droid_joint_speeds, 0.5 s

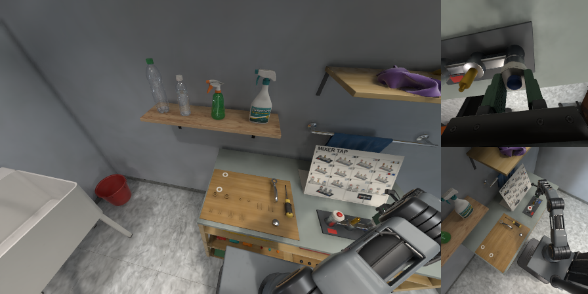R joints 52 63 59 0 59 -52, 432 -470 114, 0 1 -100, 1 -100 -1, 31. Torso joints 554. Base. Camera 21 184 808, 72 16 -68, 21 -98 0

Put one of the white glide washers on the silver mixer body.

[-0.13, -0.40, 0.52, 0.00, -0.13, 0.16, 0.52, 0.000, 0.000, 0.000, 0.000]
